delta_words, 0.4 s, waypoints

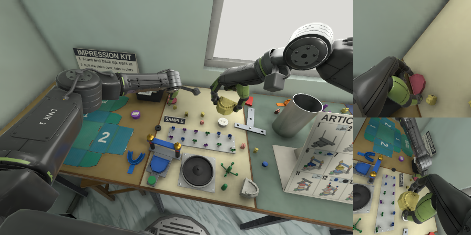R 147 334 330, 1 100 0, -80 1 60, 46, tips 15 14 124, 24 74 126, 6 77 125, -10 43 56, -22 42 51. L -27 545 575, -23 97 7, -21 2 -98, 34, tips 15 -11 124, 15 -77 125, 6 -43 69, -10 -40 62, -22 -40 56. Base. Camera 560, 0 77 64, 100 0 0

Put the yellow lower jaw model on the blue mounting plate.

R right 2 down 39 near 3 ccw 1 close 15t502513498i500495499m501494498r500500500l500500500 L up 34 near 2 tipaway 0 close 15t500495500i501505499m500500500r500500500l500500500 B500500500
